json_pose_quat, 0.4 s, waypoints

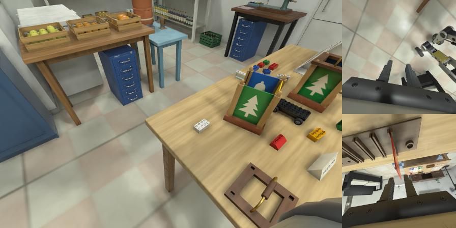R 113 -795 961, -68 -19 -71, 31 -95 -5, 26. L 370 351 1002, 0 0 -100, -78 -63 0, 36. Base. Head -20 45. Camera 116 -28 1263, 67 -24 -71, -34 -94 0
{"right": {"position": [0.113, -0.795, 0.961], "rotation": [0.038, 0.911, 0.152, -0.382], "gripper": 0.026}, "left": {"position": [0.370, 0.351, 1.002], "rotation": [0.001, 0.903, -0.430, 0.003], "gripper": 0.036}, "base": [0.000, 0.000, 0.000], "head": [-0.350, 0.784]}

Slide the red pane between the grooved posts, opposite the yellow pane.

{"right": {"position": [0.110, -0.795, 0.958], "rotation": [0.038, 0.912, 0.153, -0.380]}, "left": {"rotation": [0.002, 0.903, -0.430, 0.003]}}
